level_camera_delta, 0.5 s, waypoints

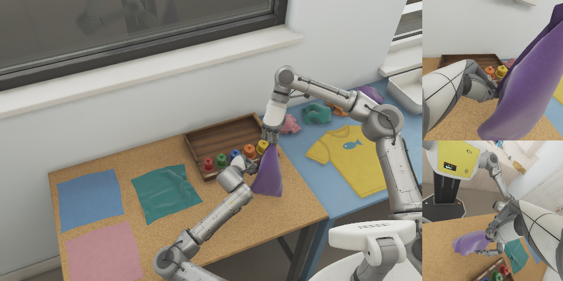R 210 1023 956, 0 100 0, -43 1 -90, 0, tips 18 48 134, 24 56 136, 8 49 134, -11 51 132. L 157 1211 973, 65 73 21, 30 0 -95, 0, tips 18 -46 135, 26 -55 136, 4 -47 133, -11 -51 131. Base. Camera 1338, -1 73 68, 100 2 0

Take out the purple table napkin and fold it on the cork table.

R499508509500543501500t504532483i496479490m498491494 L455485483494497518500t505463481i494523489m501506496r500500500 B500500500
